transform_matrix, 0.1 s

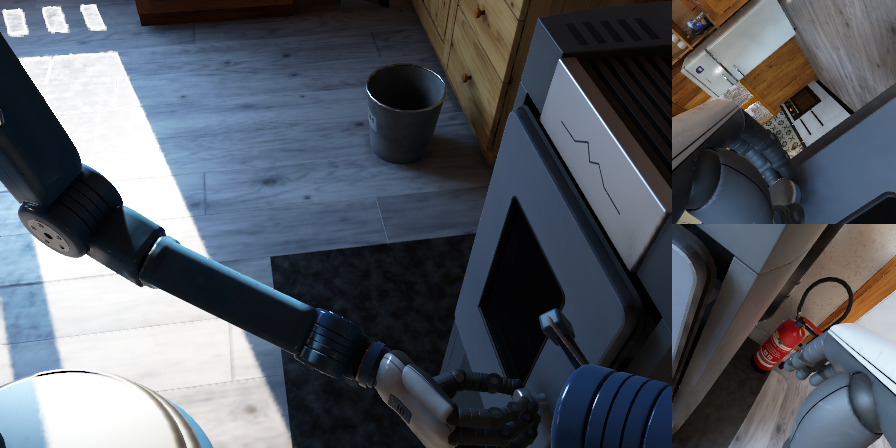R 780 -293 791, 0 0 -100, 100 0 0, 136, tips 21 -15 175, 30 148 177, 6 149 178, -18 150 173, -40 147 146. L 757 -98 610, 100 1 -1, -1 100 4, 28, tips 19 -41 176, 30 -88 178, 6 -93 178, -18 -84 173, -39 -87 155. Camera 432 -455 1431, 12 66 -74, 99 -16 2
right matrix: 0.000 1.000 -0.003 0.780 1.000 0.000 0.002 -0.293 0.002 -0.003 -1.000 0.791; gripper: 0.136; thumb: 0.021 -0.015 0.175; index: 0.030 0.148 0.177; middle: 0.006 0.149 0.178; ring: -0.018 0.150 0.173; little: -0.040 0.147 0.146
left matrix: -0.010 -0.007 1.000 0.757 0.041 0.999 0.007 -0.098 -0.999 0.042 -0.009 0.610; gripper: 0.028; thumb: 0.019 -0.041 0.176; index: 0.030 -0.088 0.178; middle: 0.006 -0.093 0.178; ring: -0.018 -0.084 0.173; little: -0.039 -0.087 0.155

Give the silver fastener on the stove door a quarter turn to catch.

right matrix: 0.001 1.000 -0.002 0.780 1.000 -0.001 0.001 -0.293 0.001 -0.002 -1.000 0.791
left matrix: -0.010 -0.006 1.000 0.754 0.034 0.999 0.007 -0.098 -0.999 0.034 -0.010 0.610; gripper: 0.013; thumb: 0.029 -0.078 0.163; index: 0.029 -0.072 0.172; middle: 0.006 -0.077 0.173
